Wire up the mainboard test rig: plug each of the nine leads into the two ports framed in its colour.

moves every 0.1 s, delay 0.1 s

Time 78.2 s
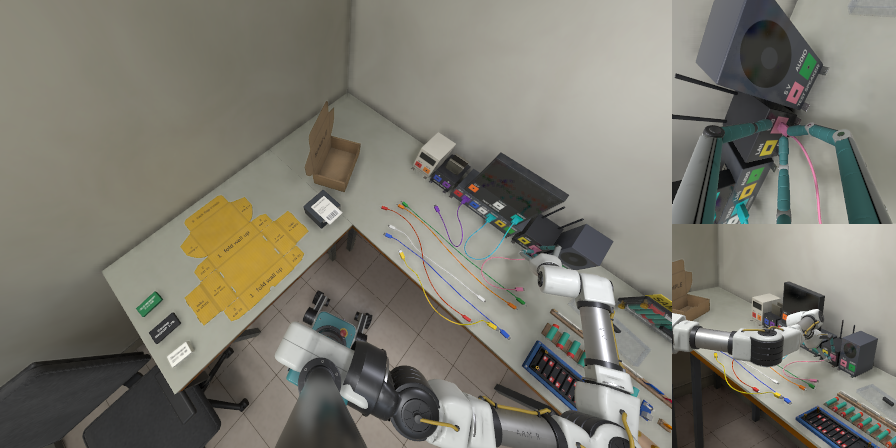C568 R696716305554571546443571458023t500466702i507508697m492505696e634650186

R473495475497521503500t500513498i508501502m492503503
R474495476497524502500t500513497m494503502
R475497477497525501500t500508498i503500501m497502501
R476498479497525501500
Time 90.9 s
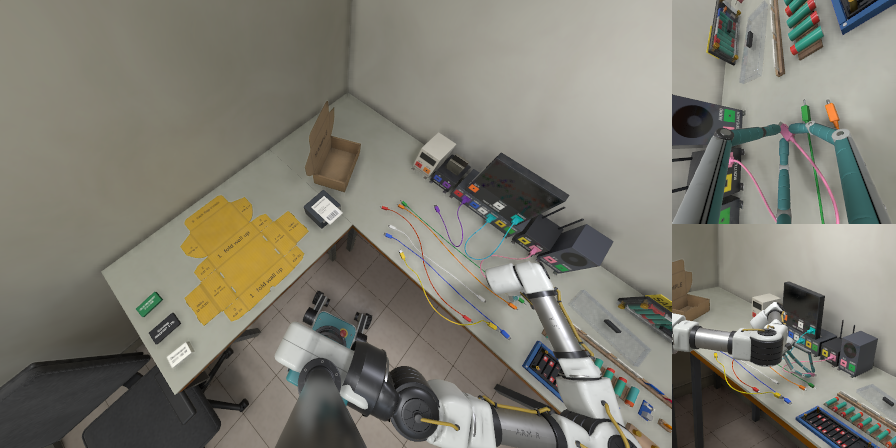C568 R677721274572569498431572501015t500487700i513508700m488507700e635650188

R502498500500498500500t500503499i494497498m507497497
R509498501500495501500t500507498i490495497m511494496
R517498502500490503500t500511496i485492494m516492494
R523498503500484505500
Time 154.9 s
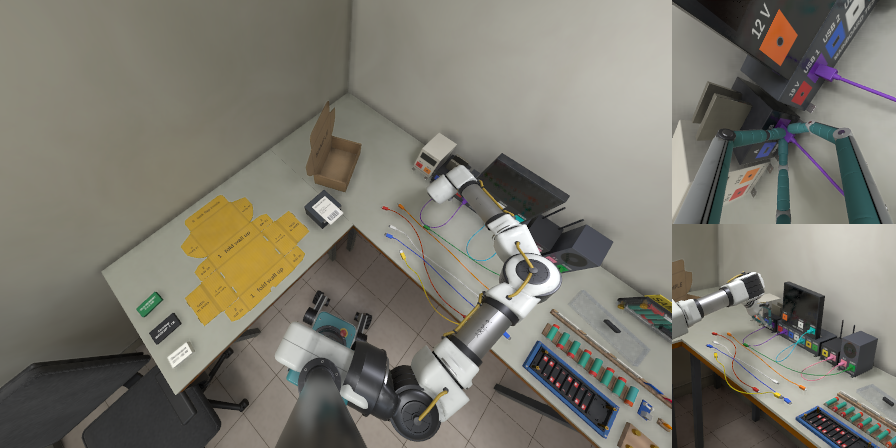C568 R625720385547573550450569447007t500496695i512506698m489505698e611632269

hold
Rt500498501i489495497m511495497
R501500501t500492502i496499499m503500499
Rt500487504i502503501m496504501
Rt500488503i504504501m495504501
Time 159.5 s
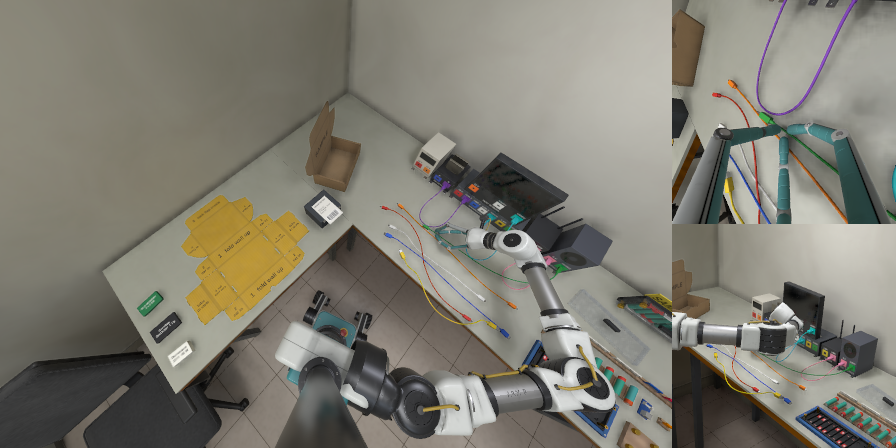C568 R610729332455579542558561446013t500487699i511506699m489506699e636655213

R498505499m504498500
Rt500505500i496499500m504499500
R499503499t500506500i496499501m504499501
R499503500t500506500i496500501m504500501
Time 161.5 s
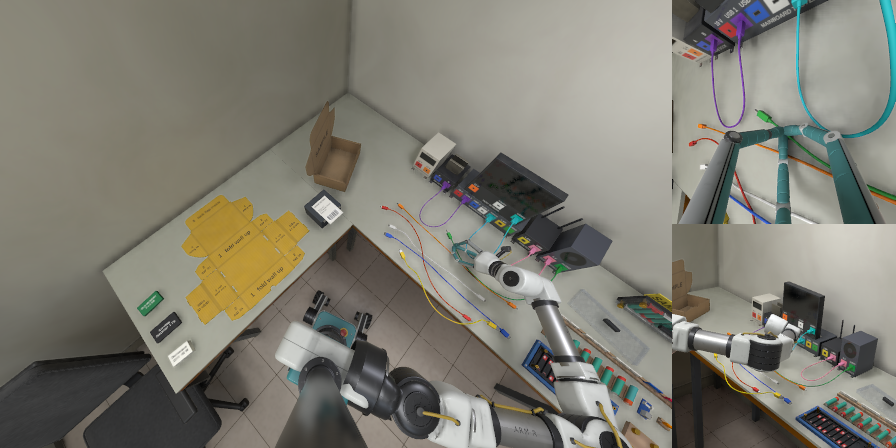C568 R628729316486579560518561423000t500495699i505502699m494502700e634654186

R499499499t500488500i509507500m491507500
Ri510507501m490507501
Rt500498500i508506502m492507501
Ri506505502
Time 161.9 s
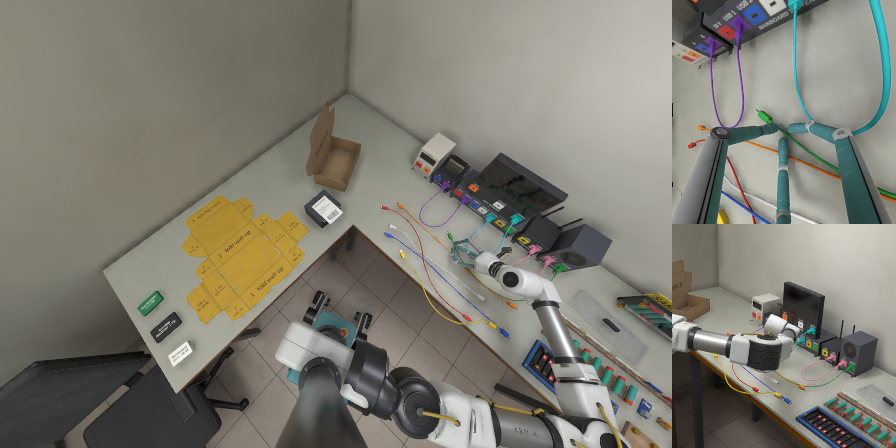C568 R628729316487579560518561423018t500483699i513506698m486506698e634654185

Ri505505502m495506502
Ri505505502
R498500499t500499500i506506502m495506502
R498497499i506506502
R498494499i502504502m498504502
R498489500503500501500t500505498i495499499m504499499
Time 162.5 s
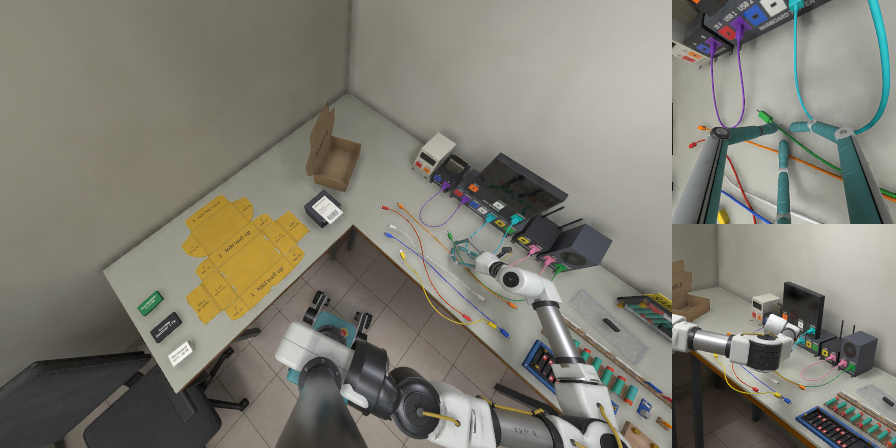C568 R628728316487579560518561423024t500483699i517509699m484509699e634654185

R498486502507500502500t500509497i489494496m511494496
R496484506511500503500t500511497i486491495m514491495
R494486510514500503500t500495502i504502502m497501502
R493490514513500503500
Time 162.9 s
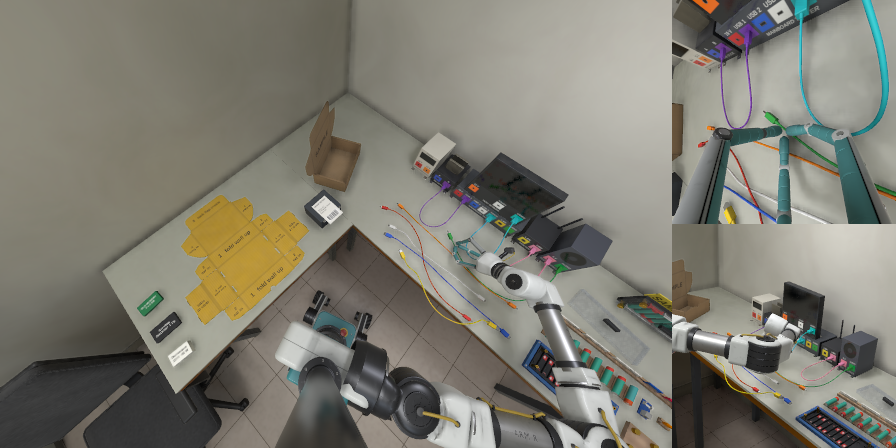C568 R627724318485574566516567428001t500492697i506503696m494503696e633654182

R493494514511500502500
R495497509507500501500
hold
hold
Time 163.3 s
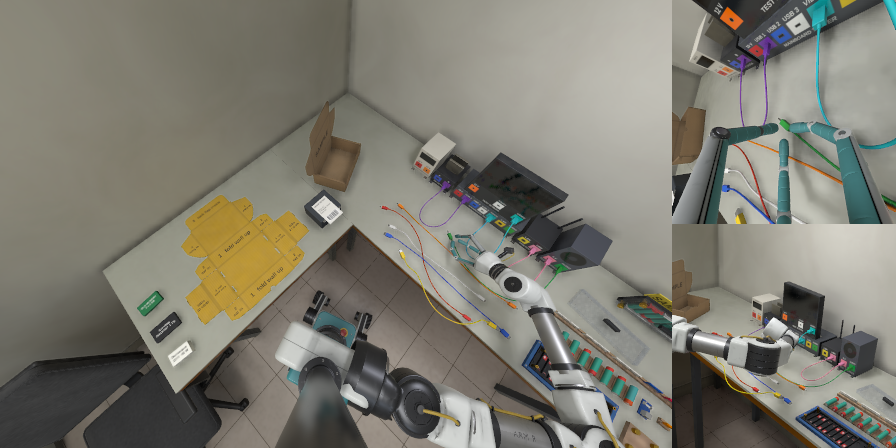C568 R625722322483566573515575436020t500483699i515508700m486508699e633655181

R498498500501500500500
R498498500
hold
hold
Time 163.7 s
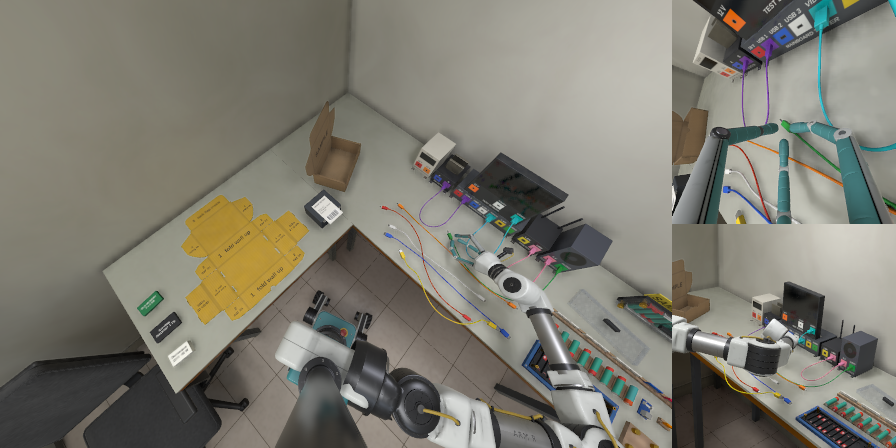C568 R625722322483565574515576437020t500483699i515508700m486508699e633655181

hold
hold
R498498500
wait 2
R496499506500502500500
R494500512500503500500
R493503515500504500500
R493505515501505500500
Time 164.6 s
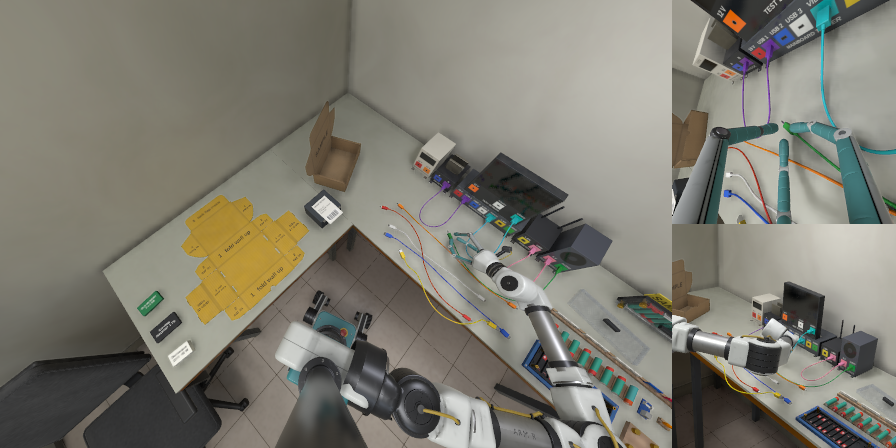C568 R624723326485565575513576437020t500483699i515508700m486508699e634655184

R495508511501505500500
R495510508
R496511504500502500500
R497509502
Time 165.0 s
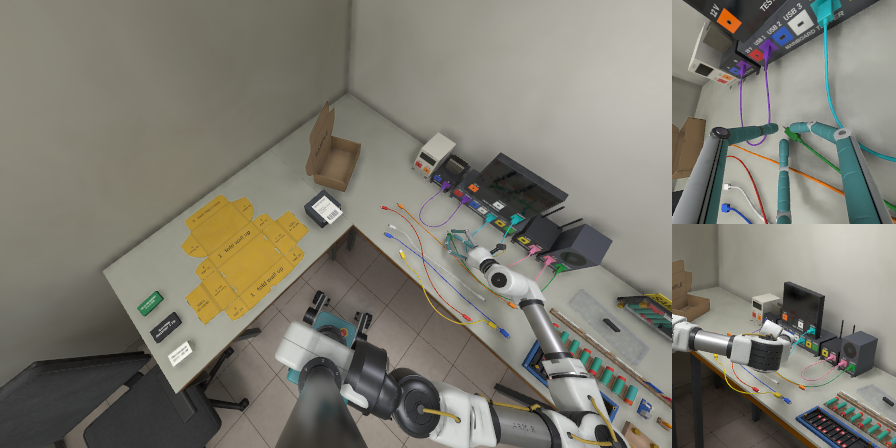C568 R624726329488564576510577437020t500483699i515508700m486508699e634656188

R498506500
Rt500503500i497498500m502499500
R498501500t500505500i495497500m504498500
R498500500t500505500m504498500
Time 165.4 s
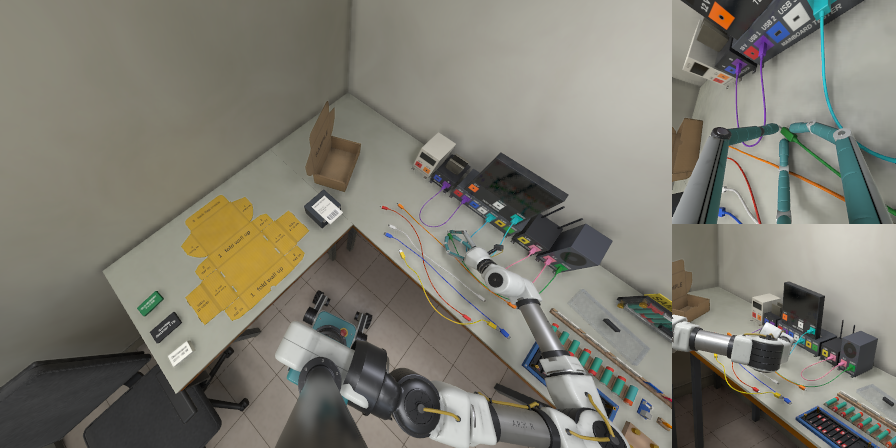C568 R624728329488564576510577437015t500487699i512507700m488507699e635656188

Rt500502499i497498499m503498499
Rt500505498i492496497m508496497
Rt500508496i487493494m513493494
Rt500509497i485493494m515493494
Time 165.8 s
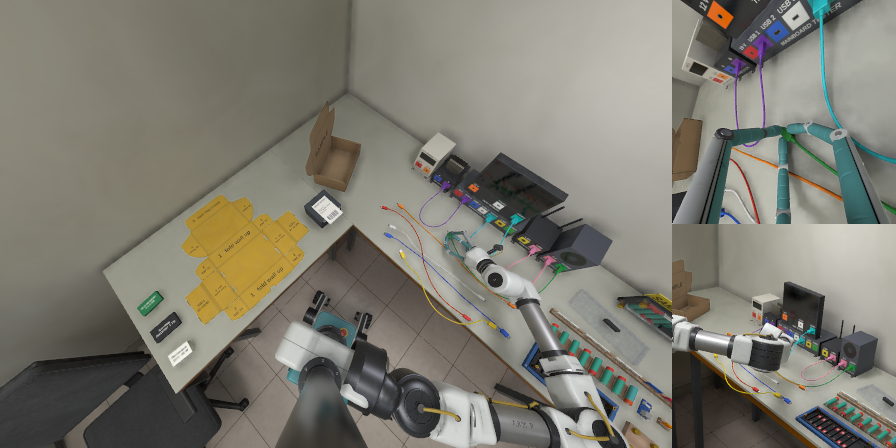C568 R624729329488564576510577437006t500493697i510503699m490503698e635656188

hold
R498496499t500504499
R498493499
R498490500
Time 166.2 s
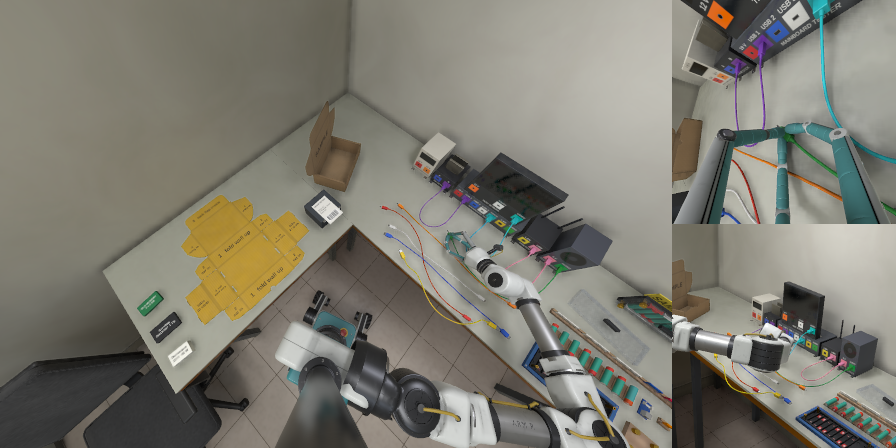C568 R624728329488564576510577437004t500495697i510503698m490503698e635656188

R498487500
R497485500
R497482499
R498481499
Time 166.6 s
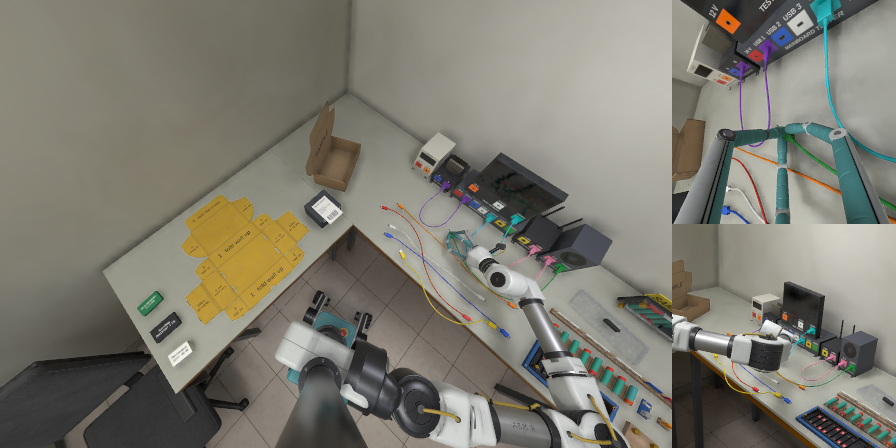C568 R624724329488564576510577437004t500495697i510503698m490503698e634655187

R498485499
Ri485496495m515496495
hold
hold
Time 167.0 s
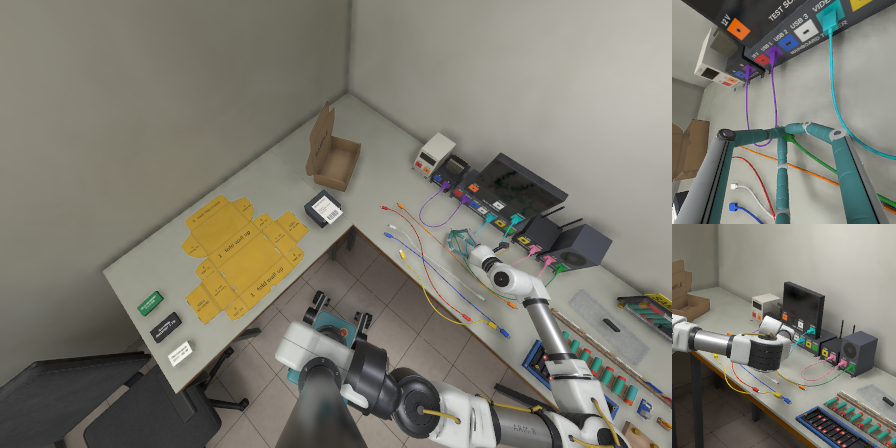C568 R624721329488564576510577437004t500495697i510503699m490503698e634655187

R498498500
Ri485496494
R500494500
R502488498
R505480497499501500500
R507473495498504500500
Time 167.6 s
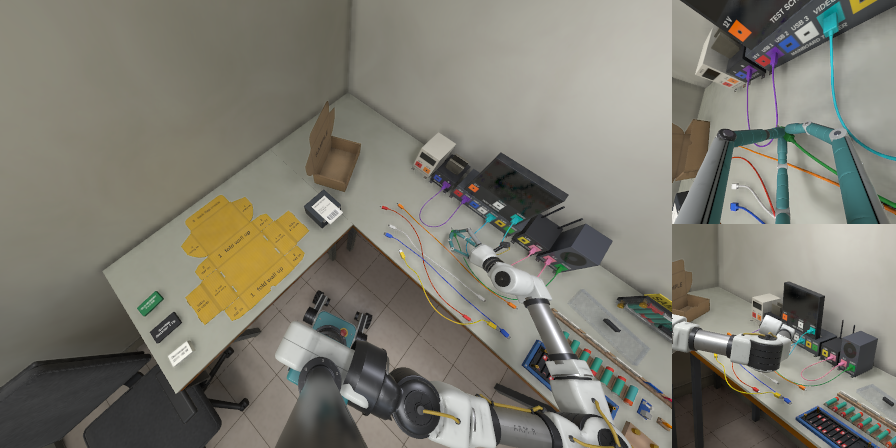C568 R624719328488564576510577436004t500495697i510503698m490503698e634654186

R511468493497507501500
R515465490495512501500
R520464487494516501500
R525466484493520500500
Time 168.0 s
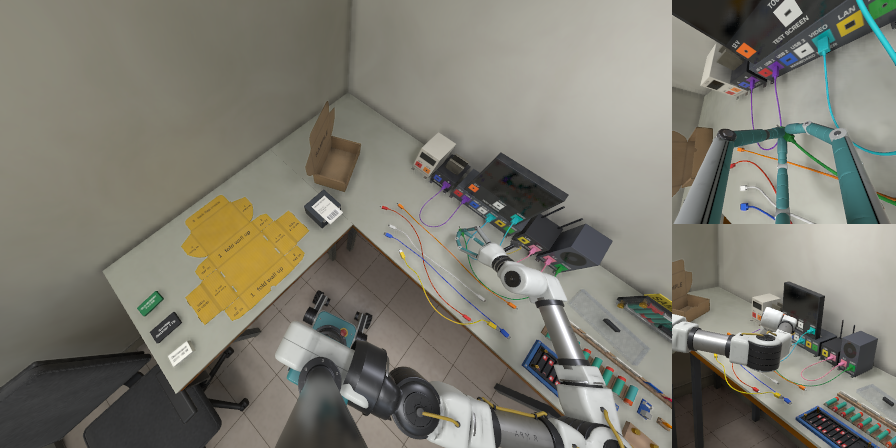C568 R629709326494567574503574433004t500495697i510503698m490503698e633652183

R528470482494523500500m516497494
R530475480494525500500
R530480479496526500500
R530484479497526499500
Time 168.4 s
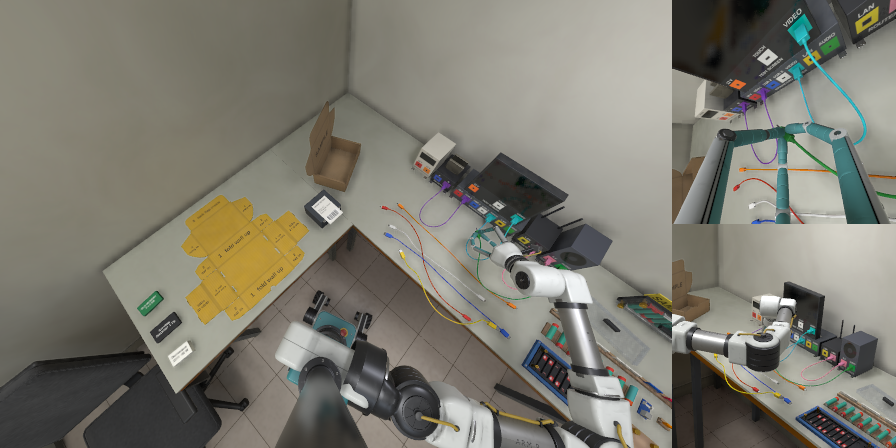C568 R640700320512572568485569430004t500495697i510503698m490503698e633650181

R530489478498526498500t500503499
R530492478499526498500
R531496477501526498500
R533500476502525497500i484497494
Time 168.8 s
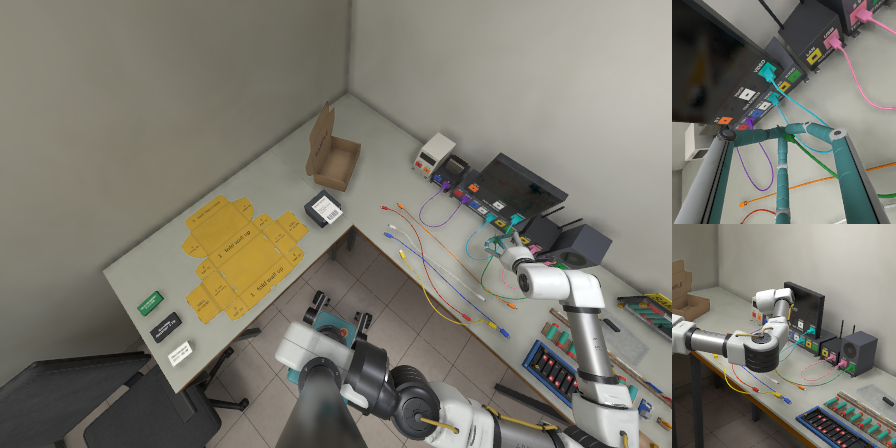C568 R652697312532573561466569436004t500495697i510503698m490503698e632650179

R537505475504525496500
R541512474505524496500
R542522478504520496500
R541531487503513497500
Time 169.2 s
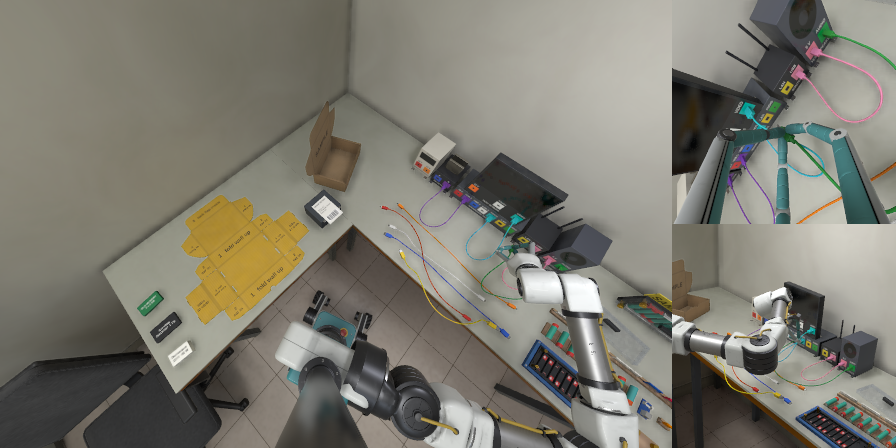C568 R666700304550569552452573450004t500495697i510503698m490503698e632651176

R534538501502507498500
R524540514
R513536525e510497533
R504529533e510492540
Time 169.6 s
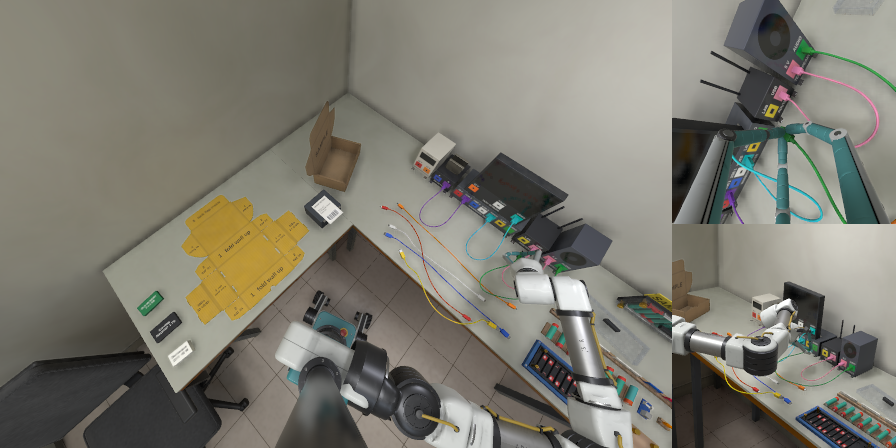C568 R677712304556567549449574456004t500495697i510503698m490503698e633652181

R499520536
R495514534
R493510532t500505498i485493494m515494494
R492507528
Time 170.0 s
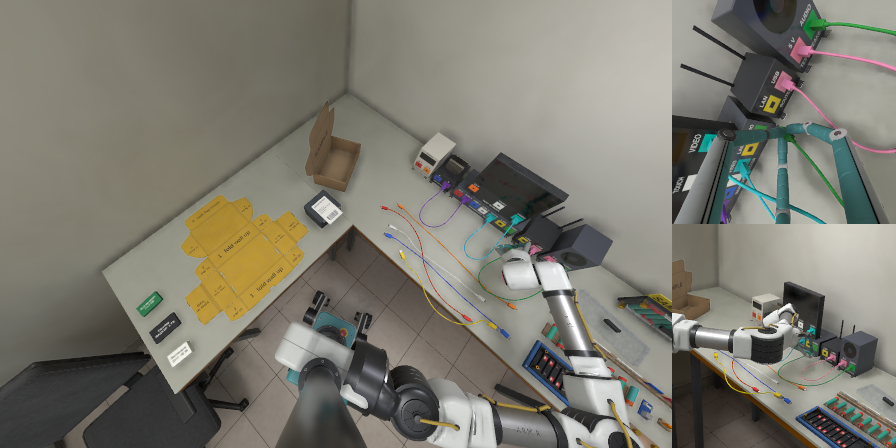C568 R677719315556567549450575456004t500495697i510503698m490503698e635649194

R492504525
R493502521
R494501515
R496500509
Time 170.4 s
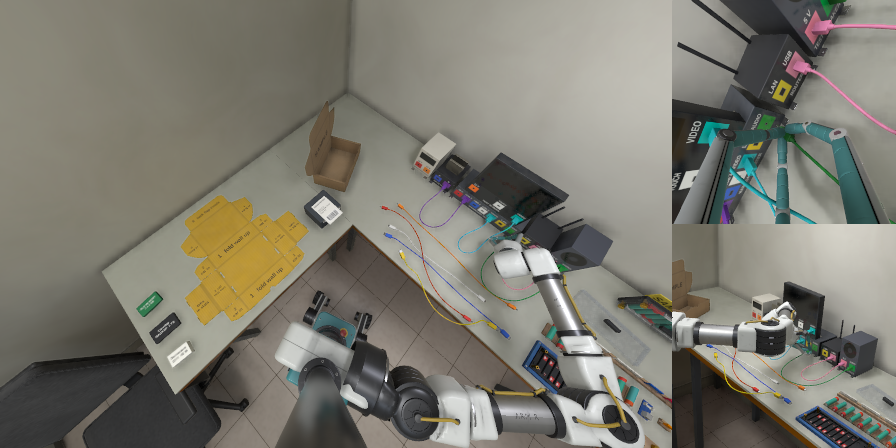C568 R675721323556567549450575456004t500495696i510503698m490503698e636648202

hold
hold
hold
hold
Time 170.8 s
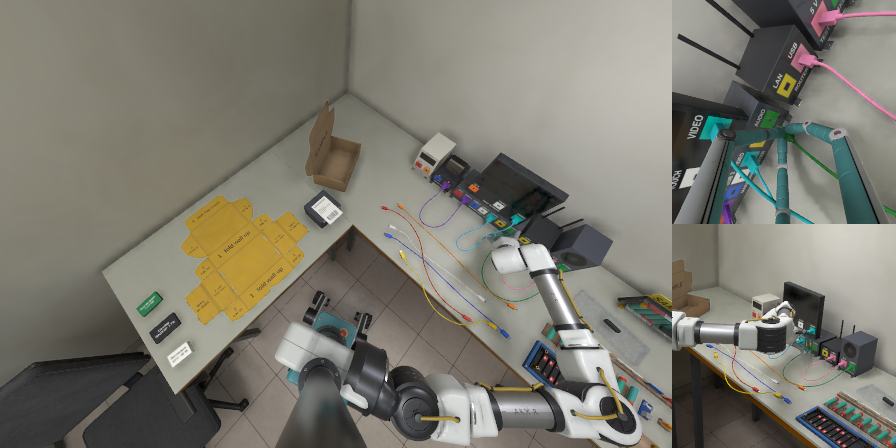C568 R675722325556567549450575456004t500495696i510503698m490503698e636648203

R501497502
R503495504
R505495506
R506496506
R505497506
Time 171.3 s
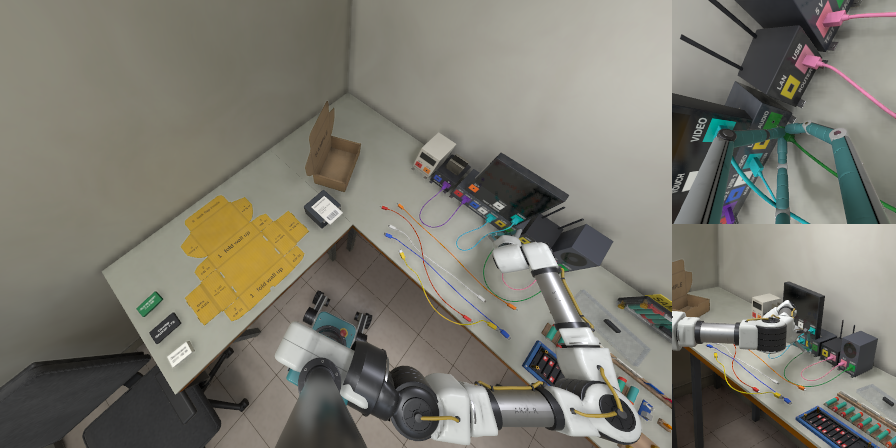C568 R676721327556567549450575456004t500495696i510503698m490503698e636648204

R504498505
hold
R501498502
hold
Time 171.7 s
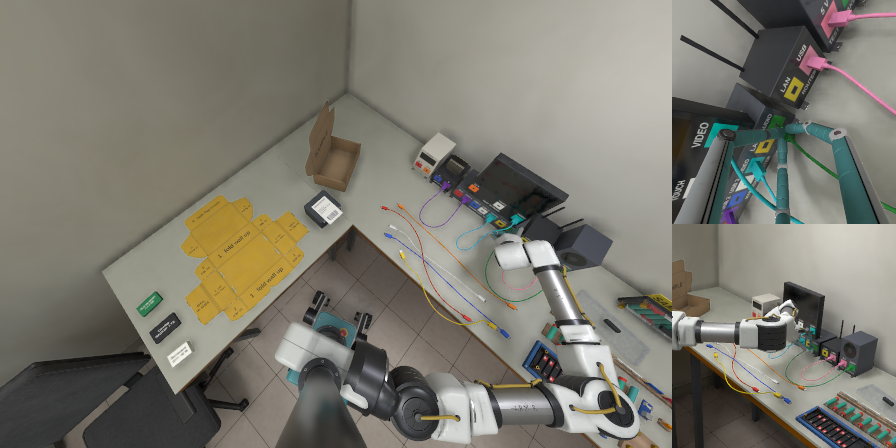C568 R678721328556567549450574456004t500496696i510503698m490503698e636648206

hold
hold
hold
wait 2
R501497502
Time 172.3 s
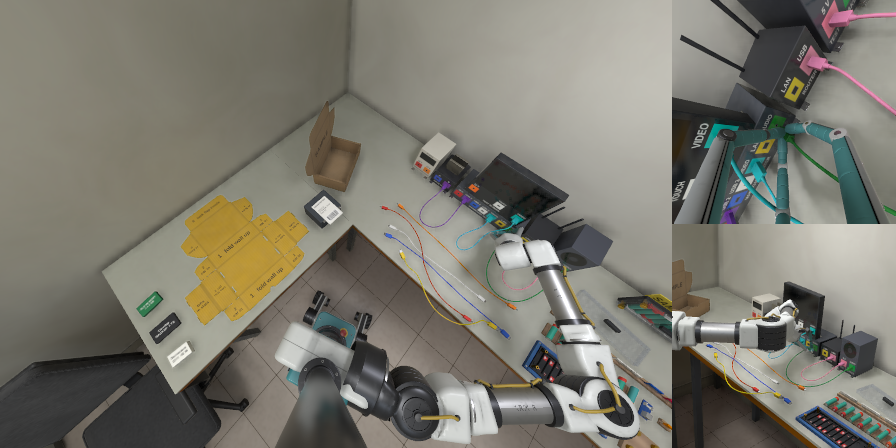C568 R678721328556567549450574456004t500496696i510503698m490503698e636648206

R503497504
R505497505
R505497506500500500500m515494495
R506497506
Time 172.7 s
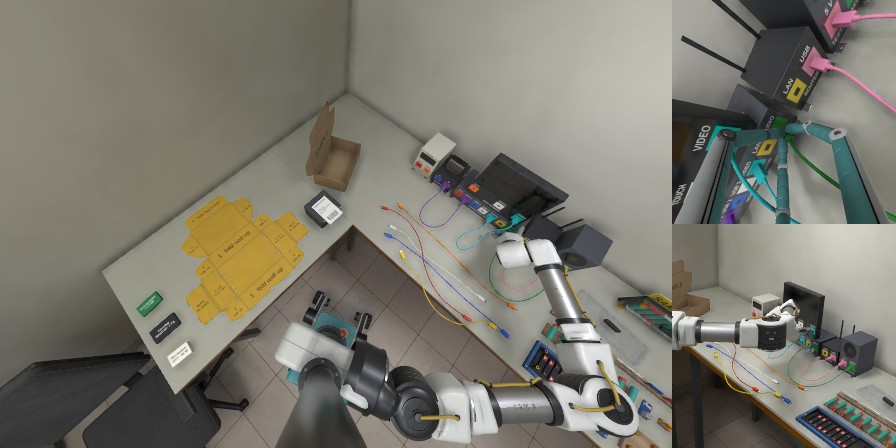C568 R679721329556567549449574456004t500496696i510503698m490503698e636647207

R506497506
R506497506500499500500
R506498506
R506497507e500498508
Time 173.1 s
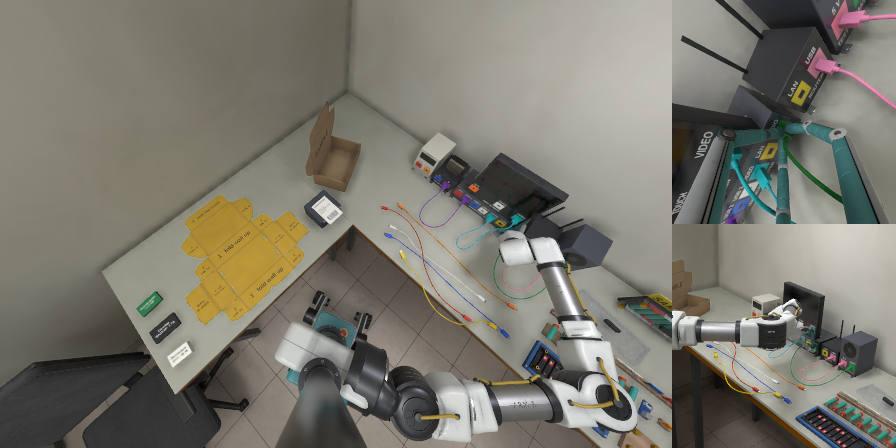C568 R681720331555568549449574455004t500496696i510503698m491504698e636647209

R506497506e500498507
R505497506e500499506
Re500501504
hold
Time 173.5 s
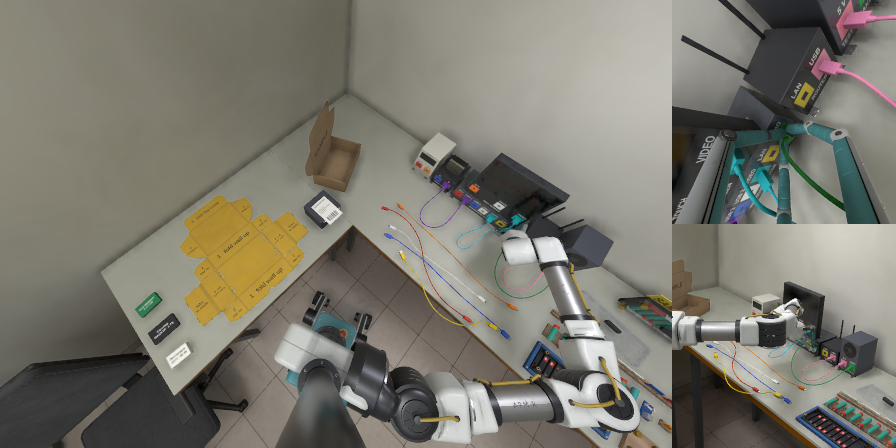C568 R682719331555568549449573455003t500499695i510505698m491506699e637646209

R503498504
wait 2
R500498501
R496498498
R493498495
R491498492
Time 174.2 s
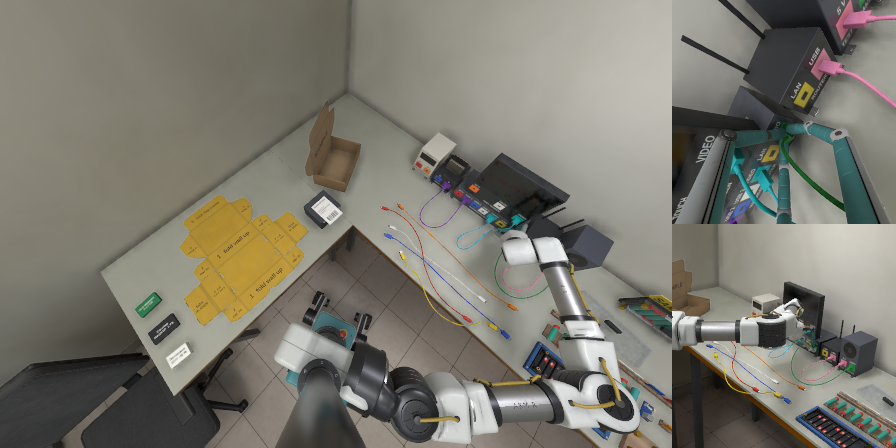C568 R681719330555568549449574455004t500497696i510504698m491505699e636646208

R490497490
R490497489
R492498487500498499500
R495500484500496500500
